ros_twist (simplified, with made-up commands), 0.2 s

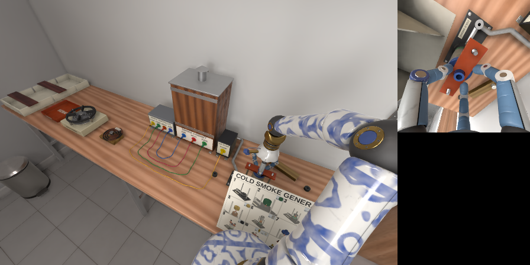R 484 -100 970, -1 0 -100, 91 -42 -1, 41, tips 0 -32 147, 24 14 146, -22 14 146. Base. Camera 23 156 1609, 73 4 -69, 6 -100 0

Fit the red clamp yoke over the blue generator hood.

twist: {linear: {x: 0.000, y: 0.000, z: -0.002}, angular: {x: 0.00, y: 0.00, z: 0.00}}
gripper: {position: 0.044}
thumb: {thumb_x: 0.000, thumb_y: -0.040, thumb_z: 0.010}
index: {index_x: 0.011, index_y: 0.023, index_z: 0.002}
middle: {middle_x: -0.013, middle_y: 0.028, middle_z: 0.004}
cmd_vel: {linear: {x: 0.000, y: 0.000}, angular: {z: 0.00}}
